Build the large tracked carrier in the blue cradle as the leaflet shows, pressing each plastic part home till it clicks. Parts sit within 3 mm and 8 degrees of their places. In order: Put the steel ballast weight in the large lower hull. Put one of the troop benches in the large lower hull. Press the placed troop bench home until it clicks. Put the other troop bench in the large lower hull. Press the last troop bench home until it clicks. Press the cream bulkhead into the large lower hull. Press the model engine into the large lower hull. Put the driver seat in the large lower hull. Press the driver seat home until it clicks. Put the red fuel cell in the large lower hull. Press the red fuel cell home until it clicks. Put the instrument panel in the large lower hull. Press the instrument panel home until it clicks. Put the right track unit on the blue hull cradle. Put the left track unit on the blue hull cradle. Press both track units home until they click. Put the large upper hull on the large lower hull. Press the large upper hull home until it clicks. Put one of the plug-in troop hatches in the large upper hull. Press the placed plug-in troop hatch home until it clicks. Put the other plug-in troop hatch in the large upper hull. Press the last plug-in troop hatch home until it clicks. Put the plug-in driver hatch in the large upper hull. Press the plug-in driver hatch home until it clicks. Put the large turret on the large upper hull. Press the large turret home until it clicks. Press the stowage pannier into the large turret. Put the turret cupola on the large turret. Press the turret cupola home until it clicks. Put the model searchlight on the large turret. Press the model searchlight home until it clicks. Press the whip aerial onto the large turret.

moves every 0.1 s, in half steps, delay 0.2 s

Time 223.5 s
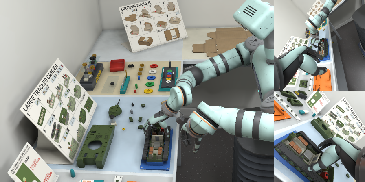C532 R499714514500600500401500513066t513500605i518579605m504578607e543688581 L526681456500600500542500409026t512480604i518441606m504441605e602634408

hold
hold
hold
Lt500502500i500497500m500499500
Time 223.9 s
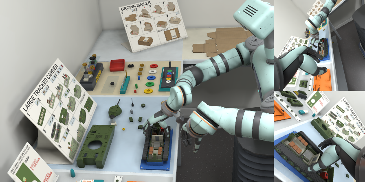C532 R499714514500600500401500513067t513499605i518579605m504579605e543687581 L526681456500600500542500409026t512480604i518441606m504441605e602634408

Lt500514502i500484500m500491501
Lt499532498i500465494m500473498
Lt500543489i500458488m500460492
Lt500538483i500465484m500463488
Lt500523486m500473487
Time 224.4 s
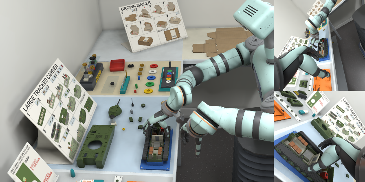C532 R499714514500600500401500513067t513499605i518579605m504579605e543687581 L526681456500600500542500409066t512500605i518417604m503424605e602634408

Lt501510491m500485491
hold
hold
R502482503t500504500i500495500m500494500
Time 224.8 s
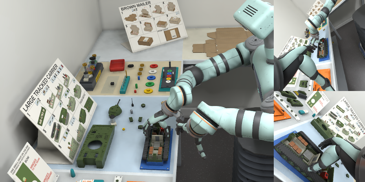C532 R499714514500600500401500513067t513499605i518579605m504579605e543687581 L526681456500600500542500409081t513530590i518391590m503391592e602634408

R505466509t500509500i500489500m500489500
R515460529500494500500t500510500i500488500m500488500e486470536
R524462553500486500500t500509500i500489500m500488500e484470567
R533468576500482500500t500509500i500489500m500489500
